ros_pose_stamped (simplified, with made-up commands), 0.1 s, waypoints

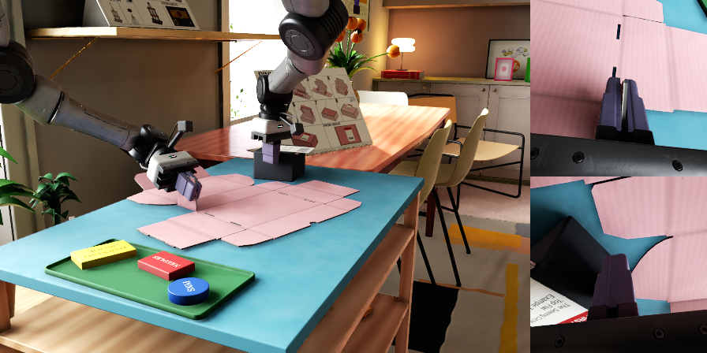R 561 -193 65, 3 5 -100, -84 54 0, 0. L 292 -81 47, -49 -76 -43, -84 54 0, 2. Base. Camera -698 -441 341, 95 20 -25, 20 -98 0
right_pose: {position: {x: 0.5613, y: -0.1932, z: 0.0651}, orientation: {x: -0.479, y: 0.878, z: 0.015, w: 0.028}}
right_gripper: {position: 0.0000}
left_pose: {position: {x: 0.2919, y: -0.0809, z: 0.0474}, orientation: {x: 0.405, y: -0.744, z: 0.256, w: 0.466}}
left_gripper: {position: 0.0024}
base: {forward: 0.0000, left: 0.0000, turn_left: 0.000}

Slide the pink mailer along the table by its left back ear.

right_pose: {position: {x: 0.5568, y: -0.2103, z: 0.0646}, orientation: {x: -0.444, y: 0.896, z: 0.011, w: 0.022}}
left_pose: {position: {x: 0.3028, y: -0.0447, z: 0.0475}, orientation: {x: 0.376, y: -0.760, z: 0.237, w: 0.475}}
left_gripper: {position: 0.0000}
base: {forward: 0.0004, left: -0.0001, turn_left: 0.001}
